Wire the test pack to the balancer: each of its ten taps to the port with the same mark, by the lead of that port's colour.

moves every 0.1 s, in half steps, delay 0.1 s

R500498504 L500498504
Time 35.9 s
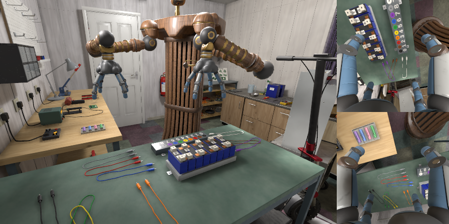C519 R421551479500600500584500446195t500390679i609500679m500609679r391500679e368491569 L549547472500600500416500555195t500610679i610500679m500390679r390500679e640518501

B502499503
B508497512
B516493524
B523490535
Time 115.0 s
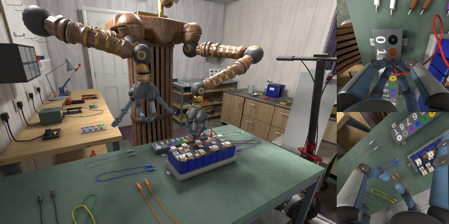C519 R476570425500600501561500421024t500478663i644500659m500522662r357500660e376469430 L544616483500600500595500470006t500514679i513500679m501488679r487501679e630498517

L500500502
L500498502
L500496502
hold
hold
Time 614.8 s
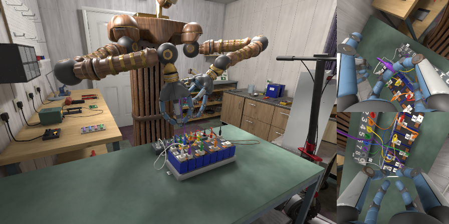C519 R512567422522597506510504401030t500475679i525500679m500525679r475500679e398517425 L525559464433571479472502596006t500513661i615500677m500487661r385500677e648480545

R429476561492442462500
R429476561488444463500e393558601
R429476559484446461500e401560615
R431476559482448461500e414566624
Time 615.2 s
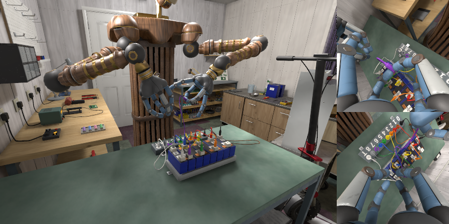C519 R496561435545588513550487414030t500475679i525500679m500525679r475500679e371529445 L525559463433571479472502596006t500513661i615500677m500487661r385500677e648481545

R437478559480450459500e434570629
R449482558478452459500 L498502502
R489494557481464469500 L482520499
R532508553487478481500 L462540494498498500500
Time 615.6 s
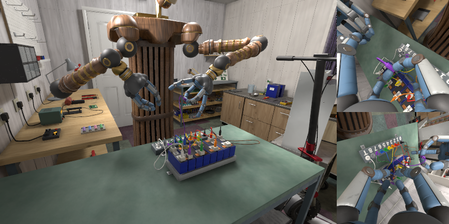C519 R484556447564574520568457441030t500475679i525500679m500525679r475500679e354544474 L524559463433571479472502596006t500513661i615500677m500487661r385500677e648481545

R556516539496488490500 L451554488
R557516525 L445556485
R537510512 L441542485e463514430
L441520489e463500436
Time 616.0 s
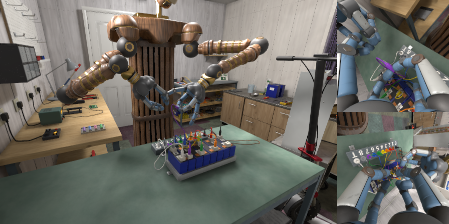C519 R495559455567570522569450448030t500475679i525500679m500525679r475500679e359553476 L513571460433571478471502596006t500513661i615500677m500487661r385500677e642484532

L446494493e468496449
L454474494e476488463
L464466496e479482471
L470464495e483480477
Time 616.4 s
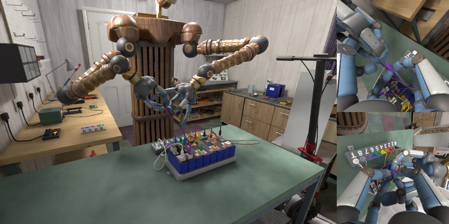C519 R495559455568570522569450448030t500475679i525500679m500525679r475500679e360553475 L502569457433571478471503596006t500513661i615500677m499487661r385500677e635483520

L480478497e485492483
hold
R502498504
hold
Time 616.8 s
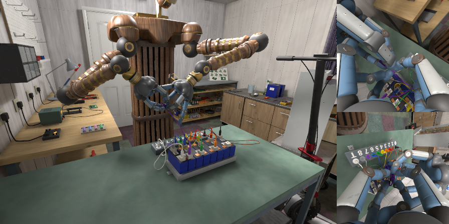C519 R495560454567570522569450448030t500475679i525500679m500525679r475500679e360553475 L498565456433571478471503596006t500513661i615500677m499487661r385500677e632480516

hold
hold
L502500504
R502500504 L502500506
L502498506
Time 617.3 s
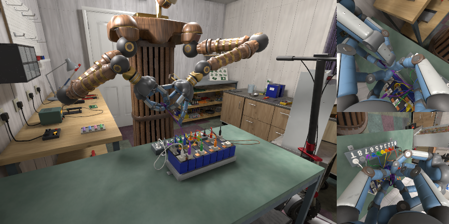C519 R495560455567570522569450448030t500475679i525500679m500525679r475500679e360553475 L499566456433571478471503596006t500513661i615500677m499487661r385500677e633480516

R504498504
R502498504
hold
hold
Rt500504500i496500500m500497500r504500500
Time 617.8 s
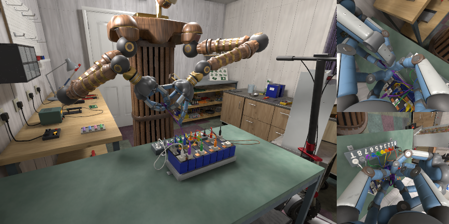C519 R496560455567570522569450448030t500475679i525500679m500525679r475500679e360553475 L499565456433571478471503596006t500513661i615500677m499487661r385500677e633480517

Rt500505500i495500500m500496500r505500500
Rt500505500m500495500
Rt500505500i495500500m500495500r505500500
Rt500505500i495500500m500495500r505500500
Rt500505500i495500500m500494500r506500500
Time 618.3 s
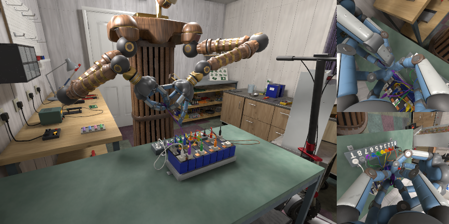C519 R496560455568570522569450448021t500481679i520500679m500521679r479500679e360553475 L499565456433571478471503596006t500513661i615500677m499487661r385500677e633480517

Rt500505500i495500500m500494500r506500500
Rt500501500i497500500m500493499r507500499
Ri499500499m500493499r508500498 L500498504
Rt500499499m500493499r508500498
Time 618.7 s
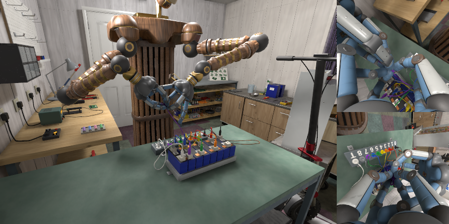C519 R495559455568570522569450448011t500485680i516500680m500516680r484500681e360553475 L499566456433571478471503596006t500513661i615500677m499487661r385500677e633480517

Rt500502499i496500499m500497499r505500498
Rt500510495i485500493m500488492r515500491
Rt500517491i475500486m499478485r524500484
Rt500521488i471500481m500473481r529499480
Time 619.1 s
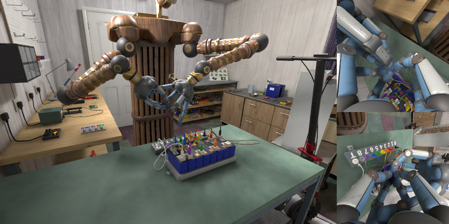C519 R495559455568570522569450448009t500484679i516500680m500513679r486501680e360553475 L499566456433571478471503596006t500513661i615500677m499487661r385500677e633480517

Rt500515492i478500487m500481488r521499487
Ri479500487
hold
hold
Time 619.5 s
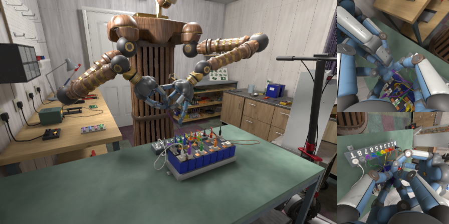C519 R495560455567570522569450448007t500486679i515500679m501512678r488502679e360553475 L499565456433571478471503596006t500513661i615500677m499487661r385500677e633480517

Li502500500m501512491r498500499
Lt500497497i510500496m501506495r489500495
Lt500504500i522500488m501497500r480500488
Lt500508501i522500486m501491502r473500483
Lt500508501i522500484m501490502r478500484
Rt500516490i477500485m499479486r522498485 Li521500484m500490503r487500490
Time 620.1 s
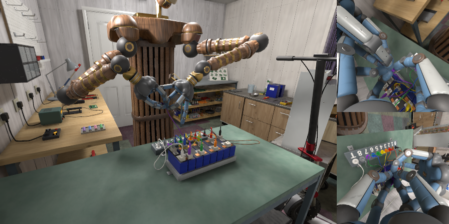C519 R495559455567570522569450448007t500485679i515500679m501512678r488502679e360553475 L499566456433571478471503596012t500517661i627500671m500485661r367500668e633480517

Rt500518489i474500483m499476484r525498483 Lt500502501i521500483
Rt500520487i471500481m499473482r527498481 Li517500487m500498501r496500496
Rr528498481 L500496504i518500486m500501500
L504500506i520500483m500502500
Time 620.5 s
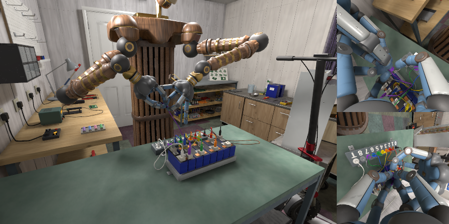C519 R495559455567571522570451448006t500486679i515500679m501512678r489502679e360552474 L499566456434572478471503596026t500522663i632500668m500476663r357500660e633480516

L508504506i520500483
L512508505i519500482r496500496
L516512507i519499481
L529524511
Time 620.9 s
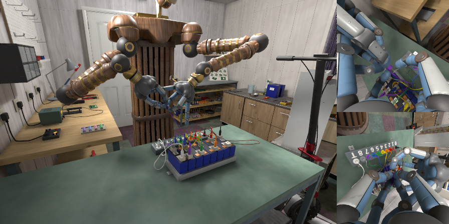C519 R495559455567571522570451448006t500486679i515500679m501512678r489502679e360552474 L501568457434572478471503596025t500522663i641501662m500478663r357500660e634481518

L543526516i514499485e528522539
Rt500517490i476500485m499478486r523498485 L561506521i505500495e537502556
R502500504496498500500t500514492i479500487m499481488r520498488 L571476525i496501504e541490572
R504508506486488503500 L575448525i493501507e542488584
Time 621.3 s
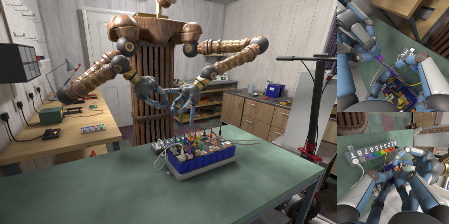C519 R496560455567571522569450448006t500486679i515500679m501512678r489502679e360553475 L510572459433571478471503596024t500522663i654499650m500478663r357500660e639483526

R508518508474476507500 L577438524500502498500e540482588
R512526509465464512500t500515491i478500487m499480488r521498487 L585454526502504492500e536480586
R515532511457456516500t500517489i475500484m499477485r523498484e521454429 L597480523501506484500e525478571
R515536511457450518500t500519488i473500482m499475483r526498482 L603514521503508476500e517472553
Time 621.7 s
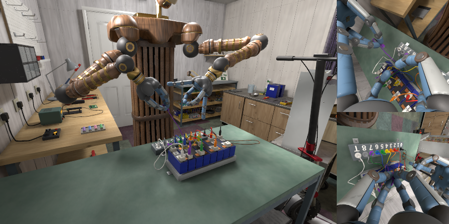C519 R497564456560577520579446470007t500486679i515500679m501512678r489502679e362550468 L528561465435573478472504596024t500522663i644500659m500478663r357500660e648478546

R515536511459448518500t500520488i471500481m499473482r527498481 L603538519503508470500e505466530
R515538511463446518500 L603550519504508468500e501466518
R515536511465444520500 L605550521504510468500e494464508
R515536511467444520500r527498481 L605552521504510466500e496464506
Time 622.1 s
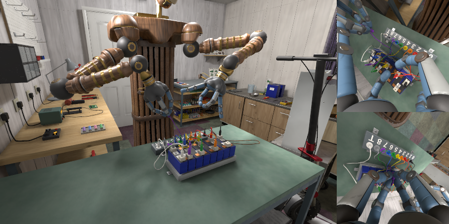C519 R500573458543589514587455520006t500486679i515500679m501512678r489502679e370539452 L551568470449584483479507597024t500522663i643500660m500478663r357500660e650471556

R515536513471442521500 L603552519504510466500e492468494
R513536513475442523500 L601556519506510466500e491474486
R513536511477440523500 L599562517506510466500e489480476
R512534509481440523500 L595566518506510468500e489488471
